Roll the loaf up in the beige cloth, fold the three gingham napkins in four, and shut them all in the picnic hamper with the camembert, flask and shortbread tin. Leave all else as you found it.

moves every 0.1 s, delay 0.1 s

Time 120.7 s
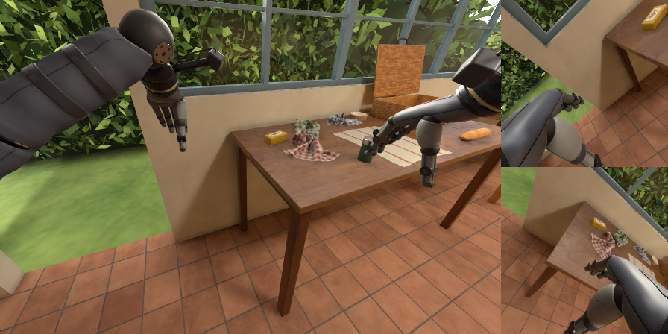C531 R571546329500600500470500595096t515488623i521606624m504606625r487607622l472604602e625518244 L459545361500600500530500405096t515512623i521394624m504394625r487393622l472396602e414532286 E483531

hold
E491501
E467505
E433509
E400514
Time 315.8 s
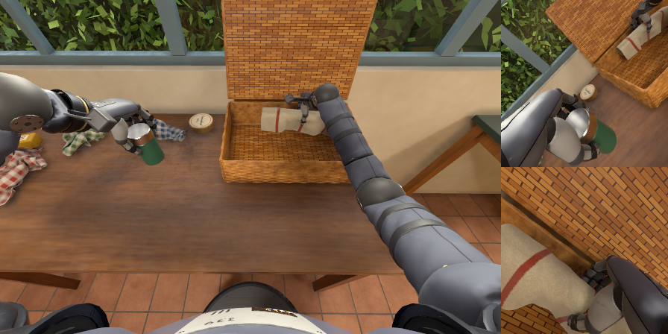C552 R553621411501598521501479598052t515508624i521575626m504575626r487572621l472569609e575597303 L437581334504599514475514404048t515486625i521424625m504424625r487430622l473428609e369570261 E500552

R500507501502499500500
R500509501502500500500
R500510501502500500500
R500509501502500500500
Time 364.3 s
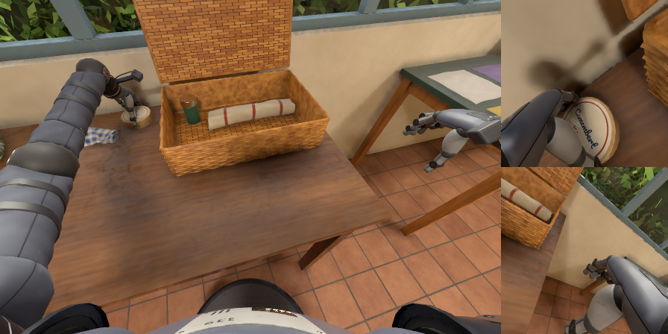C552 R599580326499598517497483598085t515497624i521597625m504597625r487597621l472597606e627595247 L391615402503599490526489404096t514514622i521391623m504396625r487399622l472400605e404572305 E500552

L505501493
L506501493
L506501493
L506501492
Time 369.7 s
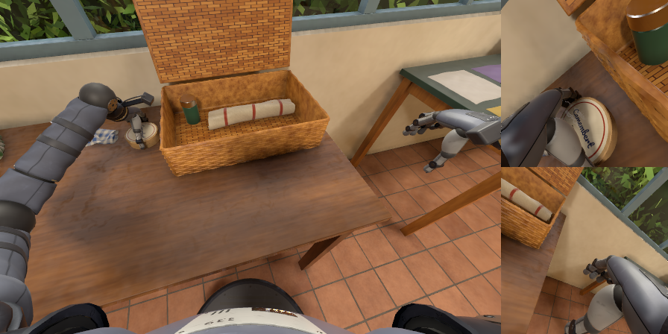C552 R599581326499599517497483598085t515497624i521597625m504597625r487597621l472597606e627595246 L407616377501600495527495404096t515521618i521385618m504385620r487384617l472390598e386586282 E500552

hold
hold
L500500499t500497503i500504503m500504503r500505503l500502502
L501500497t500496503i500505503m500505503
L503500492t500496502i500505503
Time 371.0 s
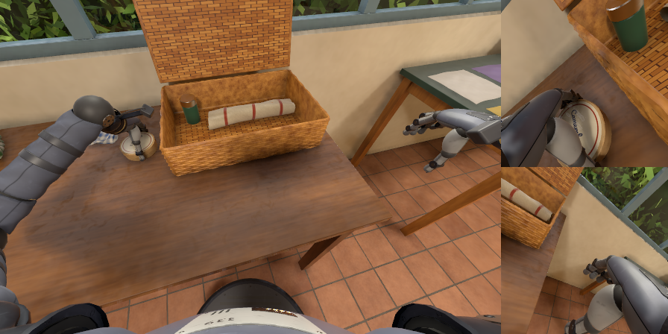C552 R599580326499599517497483598085t515497624i521597625m504597625r487597621l472597606e627595246 L411616363501600495527495404096t515516621i521391622m504390623r487390620l472392599e379585273 E500552

L505500481
L505500482
L506500482
L505500481i500499500
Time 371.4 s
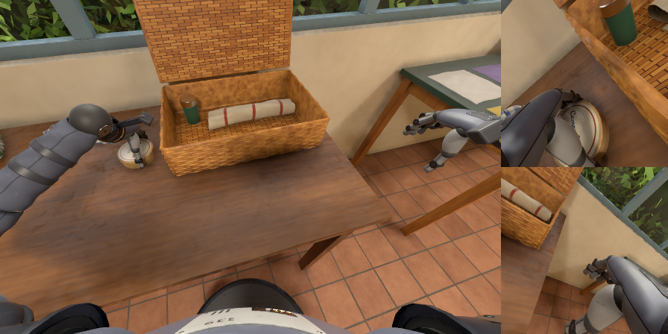C552 R599580326499599517497483598085t515497624i521597625m504597625r487597621l472597606e627595247 L413616355501600495527495404096t515516621i521391622m504390623r487389619l472392599e376584268 E500552

L505500481r501500500
L505500482
L506500482
L505500482
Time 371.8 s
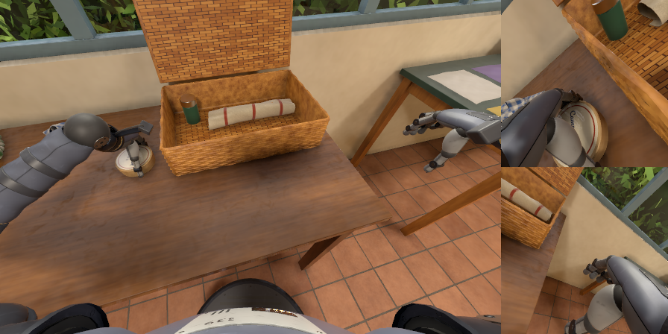C552 R599580326499599517497483598085t515497624i521597625m504597625r487597621l472597606e627595247 L416616347501600495527495404096t515516621i521390622m504390623r488388619l472392599e373582263 E500552

L505500482
L505500483
L504500485r500501500
L502499490
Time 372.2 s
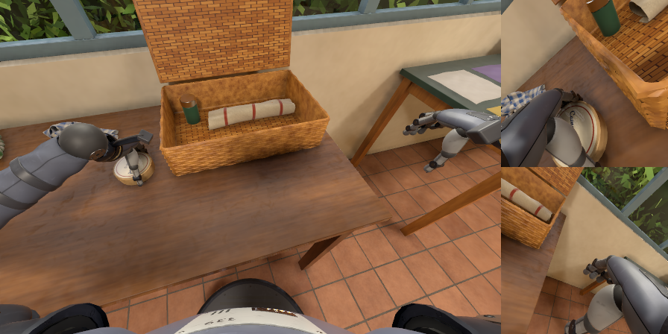C552 R599580326499599517497483598085t515497624i521597625m504597625r487597621l472597606e627595247 L418616340501600495527495404096t515516621i521390622m504390623r488388619l472392599e371580258 E500552

L501500494r500502501
hold
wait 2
R500499500
R500497500e500497500 Lr499501500e500496500
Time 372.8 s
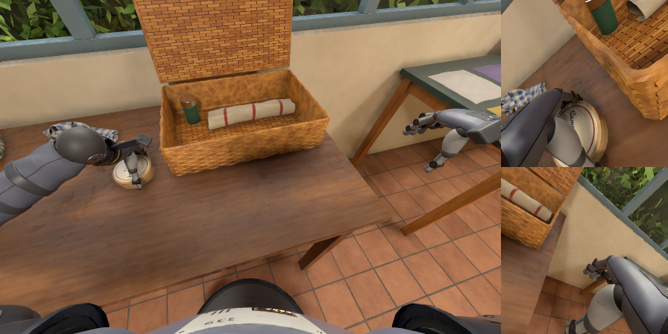C552 R599580326499599517497483598085t515497624i521597625m504597625r487597621l472597606e627595247 L418616337501600495527495404096t515516621i521390622m504390623r488389620l472392599e370579256 E500552

R500493500e500493500 Le500494499
R500490500e500490500 L500500500e500492498
R500488499e500488500 Lr500501500e501491497
R500485500e500485499 Le501489497
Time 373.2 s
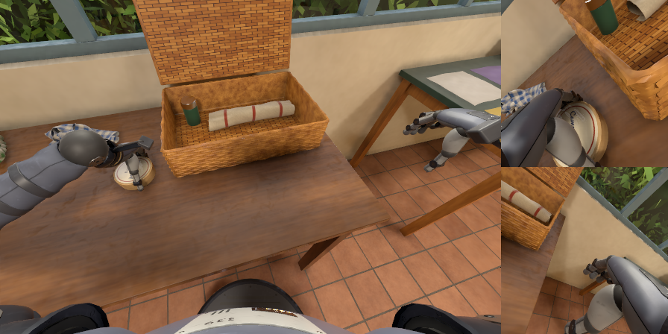C552 R599580326499599517497483598085t515497624i521597625m504597625r487597621l472597606e627595247 L418619337501600495527495404096t515516621i521390622m504390623r487389619l472392599e370579256 E500552

R500483500e500482500 Le501487497
R500481500e500481500 L500501500e501487497
R500480499e500480500 Lr501501501e502487497
R500479500e500479500 Le502487497
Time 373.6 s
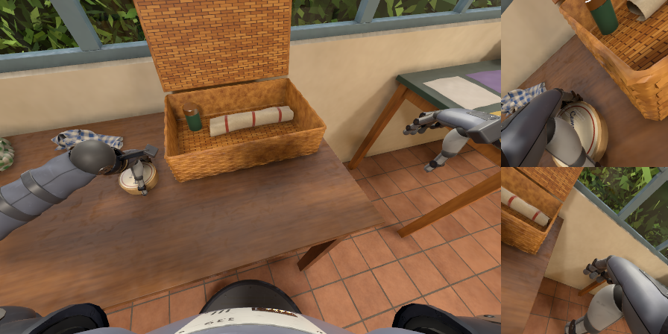C552 R599580326499599517497483598085t515497624i521597625m504597625r487597621l472597606e628595247 L418626338501600495527495404096t515516621i521390622m504390623r487389619l472392599e370581255 E500552

R500479500e500479500 Le502487497
R500479500e500480500 Le502487497
R500481500e499481500 Le502487497
R500483500e499483499 Le503488498
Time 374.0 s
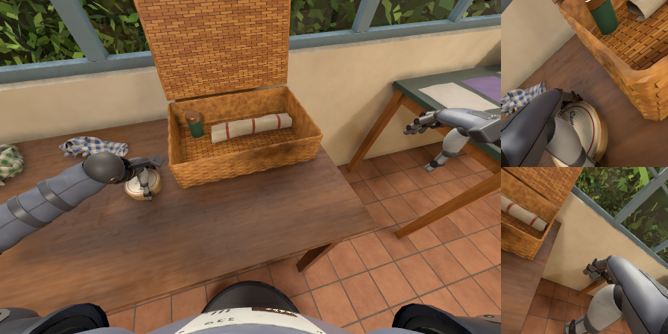C552 R599580326499599517497483598085t515497624i521597625m504597625r487597621l472597606e628595247 L418635337501600495527495404096t515516621i521390622m504390623r488389620l472392599e371584254 E500552

R500485500e499485499 Le502489498
R500487500e500487500 L501499499e502492498
R500490500e500490500 Le501494499
R500493500e500494500 L500499500r500500499
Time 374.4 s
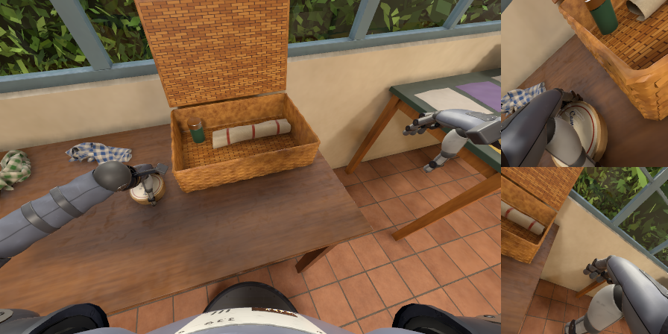C552 R599581326499598517497483598085t515497624i521597625m504597625r487597621l472597606e627595246 L418642337501600495527495404096t515516621i521390622m504390623r488389620l472392599e373587253 E500552

hold
hold
hold
hold
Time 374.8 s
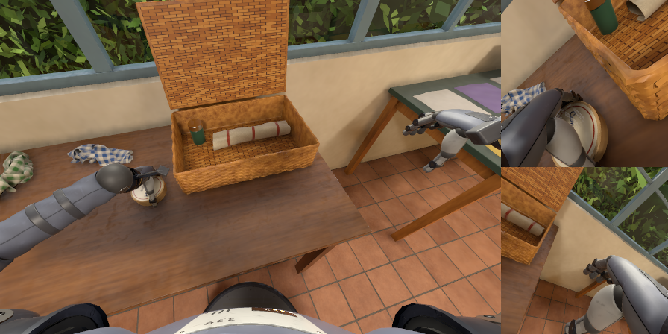C552 R599581326499598517497483598085t515497624i521597625m504597625r487597621l472597606e627595246 L418644337501600495527495404096t515516621i521390622m504390623r488389619l472392599e373587253 E500552

L501499500r500500501
L502499501 B500500502
R498500501 L503500502 B500500505
R496500503500499500500 L503500502500501500500 B500500508
R495499504 L504500503 B500500511
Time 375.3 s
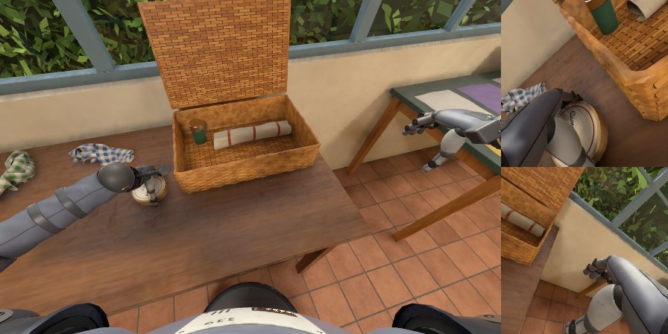C552 R598581327499599517497483598085t515497624i521597625m504597625r487597621l472597606e627595246 L419644338501600495527495404096t515516621i521390622m504390623r488389620l472392599e373588254 E500552

R495499504500498500500 L505500504500501500500 B500500514
R495500504 L507500505500502500500 B500500516
R495500504500499500500 L509500506500503500500i500501500 B500500518
R496499503500499500500 L512500507500503500500 B500500520
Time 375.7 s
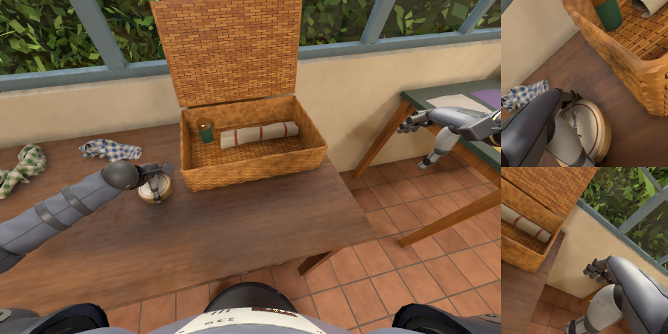C552 R596581328499599517494483598085t515497624i521597625m504597625r487597621l472597606e628594247 L422644340501600495524495403096t515516621i521390622m504390623r488389620l472392599e375590256 E500552

R497499503 L514500509500503500500 B500500522
R497500503500499500500 L516500510500504500500 B500500522
L518499510500504500500i500501500 B500500523
R499500501 L519499510500504500500 B500500523
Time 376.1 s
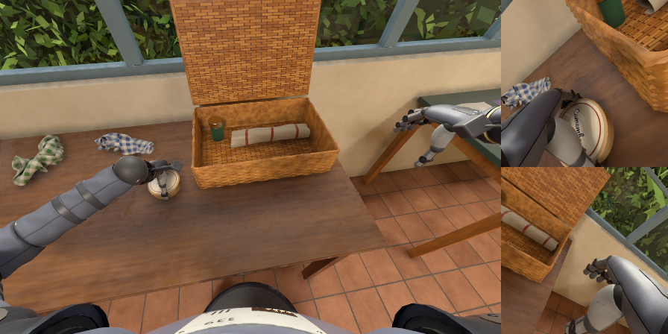C552 R595581330499599517493483598085t515497624i521597625m504597625r487597621l472597606e629593248 L428644344501600494519494402096t515516621i521390622m504390623r488389620l472392599e379594261 E500552

L519500510501504499500 B500500523
L520500510501504499500 B500500522
L520500510500504500500 B500500522
R500500499 L520500509500504500500 B500500520
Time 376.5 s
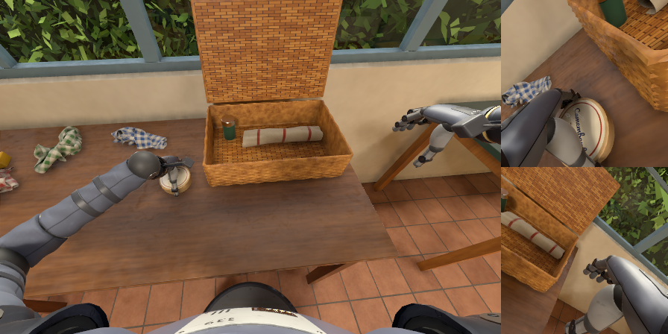C552 R595581330499599517493483598085t515497624i521597625m504597625r487597621l472597606e629593249 L437644348501600495513495401096t515516621i521390622m504390623r488389620l472392599e384598267 E500552

R501500498 L519500508500504500500 B500500519
R502499497500501500500 L518499508500504500500 B500500517
R503499497 L516499507500504500500 B500500515
R504500497500501500500 L515500506500504500500 B500500512
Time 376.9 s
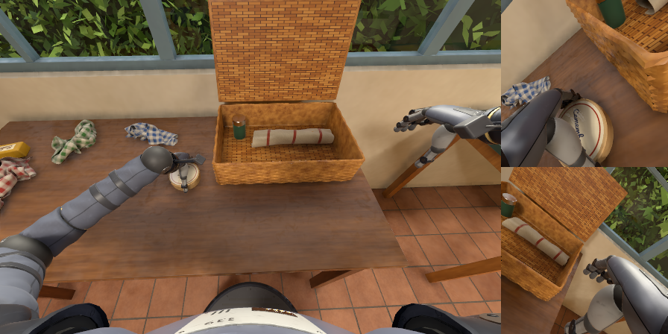C552 R595580329499599517494483598085t515497624i521597625m504597625r487597621l472597606e628593249 L445644352500600494507494400096t515516621i521391622m504390623r488389620l472392599e389601272 E500552

R504501496 L514500505500503500500 B500500509
R505500496500501500500 L512499505501502500500i500499500 B500500506
R505500496500501500500 L509499504501502500500 B500500504
R505500496500501500500 L507500502
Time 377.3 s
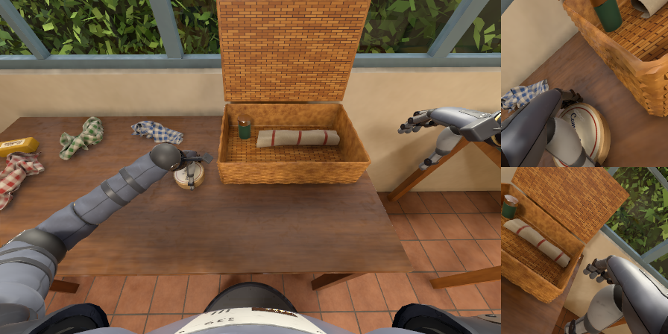C552 R597581328499599517495483598085t515497624i521597625m504597625r487597621l472597606e628594248 L450644354500600495502495400096t515516621i521390622m504390623r488389620l472392599e393603275 E500552

R504500496500501500500 L506500502500501500500
R503499497 L504500501
R502500498500501500500 L502500501
R500500499 L501500500
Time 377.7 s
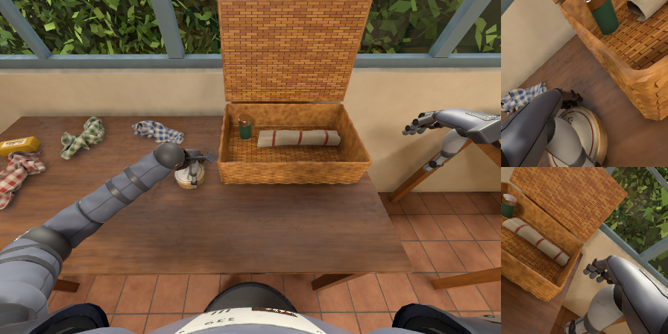C552 R599580326499599517496483598085t515497624i521597625m504597625r487597621l472597606e627595247 L452644355500600495501495400096t515516621i521390622m504390623r488389620l472392599e395603276 E500552

R500500499 L501500500
L501500500500501500500
hold
hold
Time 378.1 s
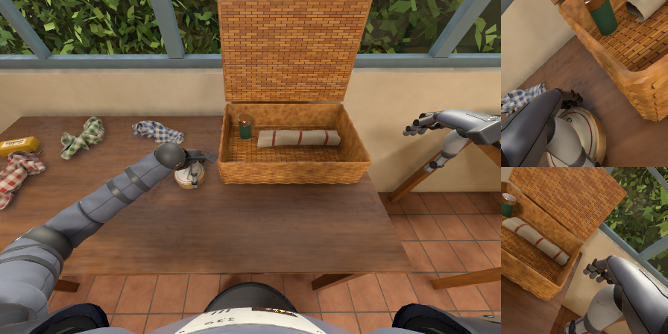C552 R599581326499599517497483598085t515497624i521597625m504597625r487597621l472597606e627595246 L453644355500600495500495400096t515516621i521390622m504390623r488389620l472392599e395603277 E500552

R498501499500499500500t500502500i500497500m500497500r500498500l500498501 Lt500504498i500496498m500496498r500496497l500496497
R494503499500497500500t500505501i500497501m500498501 L498500500t500505497i500496497m500495497r500495497l500495497
R486507497499493500500t500502500i500498500m500498500 L496500500r500496497
R478512495499490499500t500505500i500497500m500498500 L493500499i500498499
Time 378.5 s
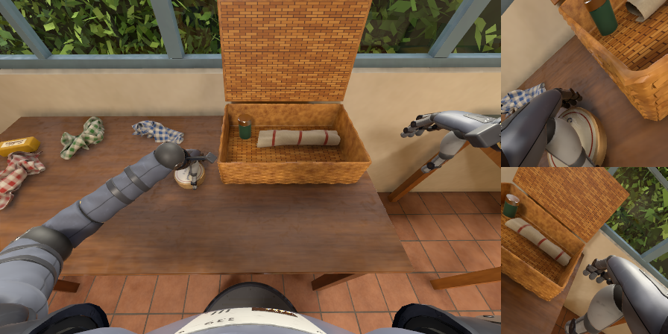C552 R597582326499599517494483598080t515500625i521595626m504595626r487595621l472596607e627596246 L452644355500600495500495400096t515520618i521387620m504386621r488385617l472388596e395603277 E500552

R473515494499487499500t500510501i500494501m500497500 L491500499
R471516493498486499500t500498500i500501500m499500500 L491500499
R470517493498485500500m500501500 L491500499
R469517494498485500500m500501500 L492500499
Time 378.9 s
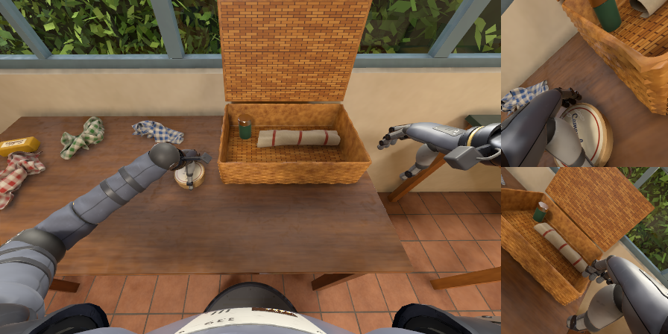C552 R586588323497599514475486596074t515504625i521592626m504594625r487595621l472595607e625599245 L449644355500600495500495400096t515521618i521385619m504385620r488384616l472387596e393602275 E500552

R469517494499485500500 L493499496
R470517493499485499500 L496499492
R470517493498486499500 L498500487
R470516493498486500500 L499500485
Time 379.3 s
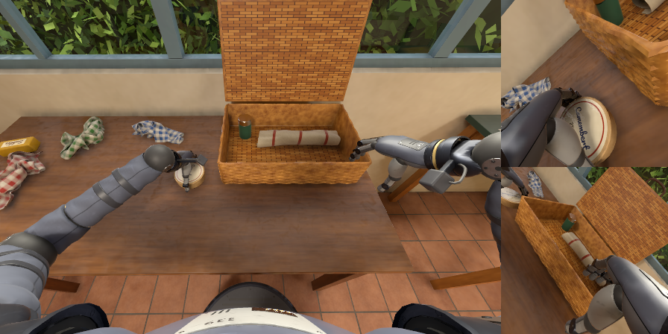C552 R572596320496599511454488588080t515499625i521594626m504594625r487595621l472595607e623601245 L446644352500600495500495400096t515521618i521385619m504385620r488384616l472387596e390601273 E500552

R470517494499485500500e492509506 L500500484
R470517494499485500500e491510507 L500500484
R469516494499486500500e492508509 L500501484i499502500
R469515494499486499500e492506511 L500500483
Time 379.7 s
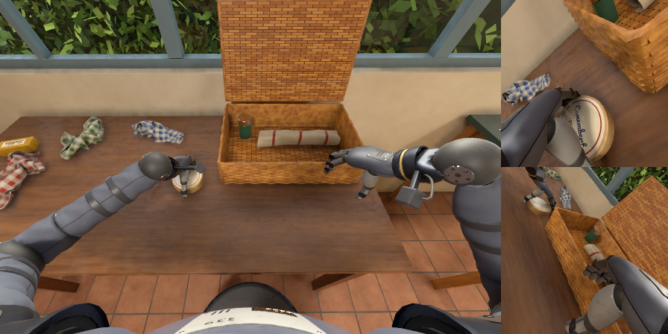C552 R559603317494600508436490576080t515499625i521594626m504594625r487595621l472595607e620604248 L446644346500600495500495400096t515521618i521384619m504385620r488384616l472387596e387601269 E500552

R469515496499485499500e489507515 L500500482
R470514498499485499500e487508518 L501500482
R470513499499486499500 L501500483
R469513499499486499500 L501500482
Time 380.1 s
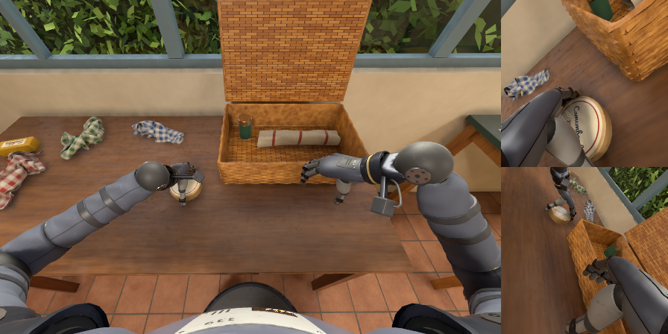C552 R546609315495600505420493560080t515499625i521594626m504594625r487595621l472595607e616607254 L447644338500600495500495400096t515521618i521386618m504384620r488384616l472387596e385600264 E500552

R469513499499485499500 L501500482i500500501
R469512499500485499500 L501500482
R469512499500486499500 L501500482m500501501
R469513499499486499500 L501500481
